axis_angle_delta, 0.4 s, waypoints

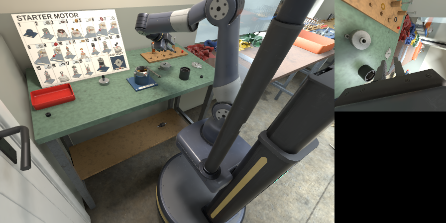R 501 12 989, 15 -79 -59, 55 -43 72, 23. Base. Camera -227 519 1353, 59 -43 -69, -51 -85 9

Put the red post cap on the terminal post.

position: 6.9 -7.9 -1.3; rotation: 0.72 -0.14 -0.68 39.1
base: 0.0 0.0 0.0
